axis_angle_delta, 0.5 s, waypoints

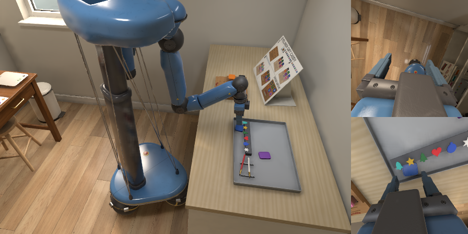R 339 -470 918, 11 -10 -99, -85 -52 -4, 62. L 245 497 962, 14 25 -96, 70 -71 -8, 94. Base. Camera -569 -1019 1840, 48 57 -67, 76 -65 -1

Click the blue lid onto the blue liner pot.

right position: 0.0 0.1 0.0
left position: 0.0 0.1 0.0
base: -3.3 -0.5 -4.3
